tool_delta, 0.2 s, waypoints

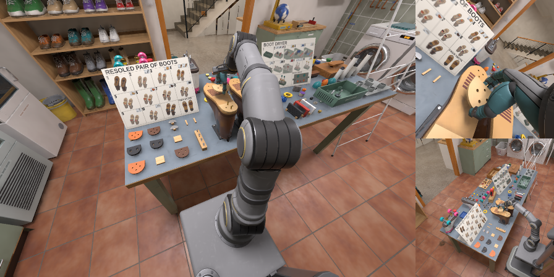R 60 320 560, -1 100 2, -26 -2 97, 54, tips 13 6 105, 18 72 105, 3 72 105. Base. Head -22 50. Camera 553, 0 77 64, 100 0 0

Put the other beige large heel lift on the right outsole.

R439478497500499494486t501528496i499482497m500489498 B500500500 E500500
